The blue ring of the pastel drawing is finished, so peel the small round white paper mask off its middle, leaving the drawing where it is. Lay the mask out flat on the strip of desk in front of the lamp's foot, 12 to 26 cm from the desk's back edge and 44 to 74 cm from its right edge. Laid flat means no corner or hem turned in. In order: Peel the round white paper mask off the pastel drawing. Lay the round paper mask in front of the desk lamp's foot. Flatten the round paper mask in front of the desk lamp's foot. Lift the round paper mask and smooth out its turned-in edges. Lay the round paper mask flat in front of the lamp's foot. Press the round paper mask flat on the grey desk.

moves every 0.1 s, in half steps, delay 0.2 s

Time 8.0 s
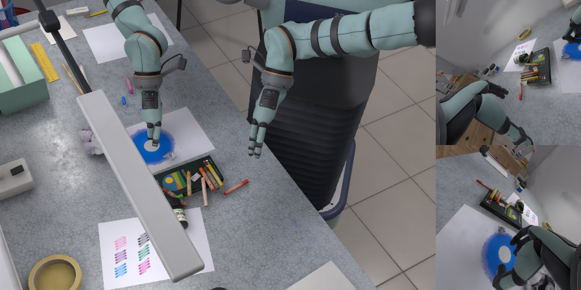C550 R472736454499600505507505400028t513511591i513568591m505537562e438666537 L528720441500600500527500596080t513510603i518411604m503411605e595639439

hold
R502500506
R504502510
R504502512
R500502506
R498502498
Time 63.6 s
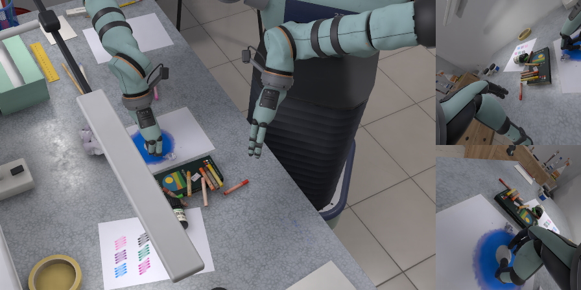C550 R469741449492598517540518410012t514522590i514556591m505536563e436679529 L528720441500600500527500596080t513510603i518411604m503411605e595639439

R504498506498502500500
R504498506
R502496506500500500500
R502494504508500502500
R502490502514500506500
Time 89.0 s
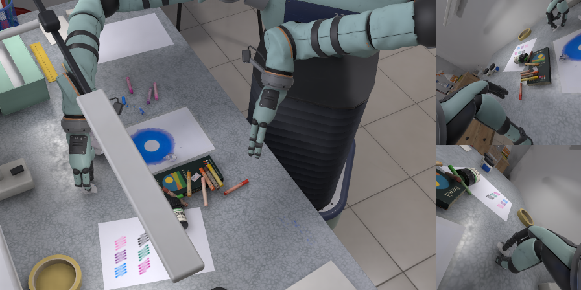C550 R438739422501600497498497400005t517529604i517555605m506537562e437693520 L528720441500600500527500596080t513510603i518411604m503411605e595639439

R502482498t494500500
R502480496t491501500
R502480492t490502499
R502484492
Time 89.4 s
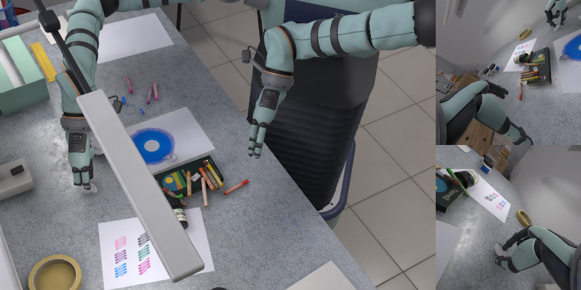C550 R438736421501600497498497400005t513528604i517555605m506537562e437692519 L528720441500600500527500596080t513510603i518411604m503411605e595639439

R502490496
hold
hold
hold
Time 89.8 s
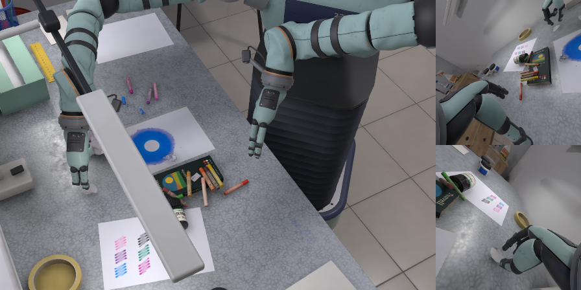C550 R438734420501600497498497400004t507529604i517555605m506537562e438691518 L528720441500600500527500596080t513510603i518411604m503411605e595639439

Rt505503501i500492500
Rt507503501
Rt507503501i500492500
Rt505501500
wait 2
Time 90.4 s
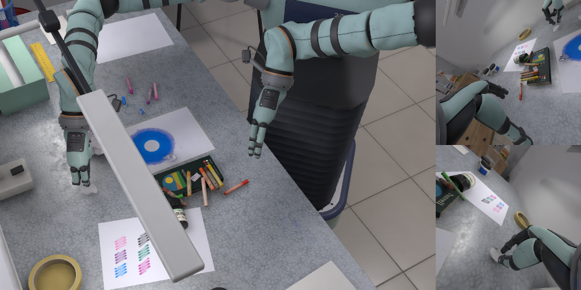C550 R438734420501600497498497400000t514532605i517547606m506537562e438691518 L528720441500600500527500596080t513510603i518411604m503411605e595639439

Ri500499500
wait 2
R502504496502500502500
R500510492504500502500
R500510492
R502510496
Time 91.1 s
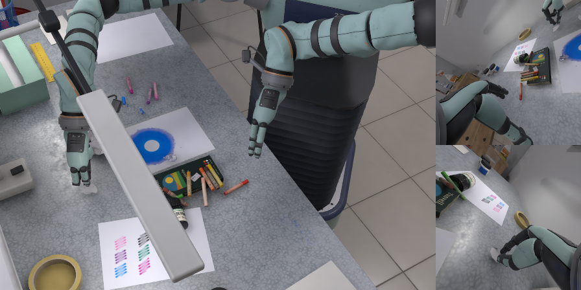C550 R438736419500600498498498400000t516532604i517546606m506537562e438693516 L528720441500600500527500596080t513510603i518411604m503411605e595639439

R502506500
R500504502
R502504502
R502504502
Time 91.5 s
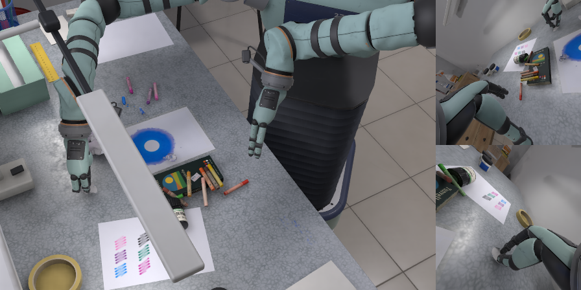C550 R438738418500600499498499400000t516532604i517546606m506537562e438694516 L528720441500600500527500596080t513510603i518411604m503411605e595639439

hold
R502502502t500501501
hold
hold
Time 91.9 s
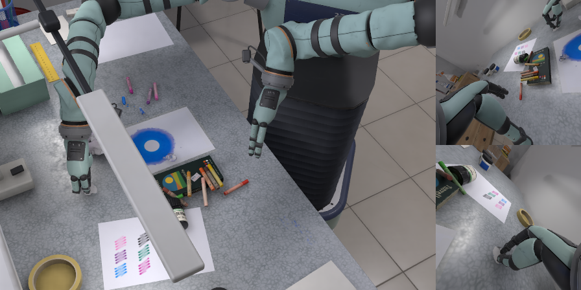C550 R438739418500600498498498400000t516532604i517545606m506537562e439694516 L528720441500600500527500596080t513510603i518411604m503411605e595639439

hold
Rt500499500i500508501
Rt501498499
Rt501498498i500508500
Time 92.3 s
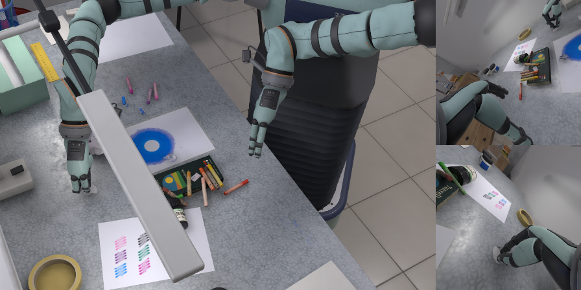C550 R438739418500600498498498400000t516533605i517547606m506537562e439694515 L528720441500600500527500596080t513510603i518411604m503411605e595639439

Rt501497498i500508500
Ri500508500
Rt499499501i499508499
Rt499501502i499508499
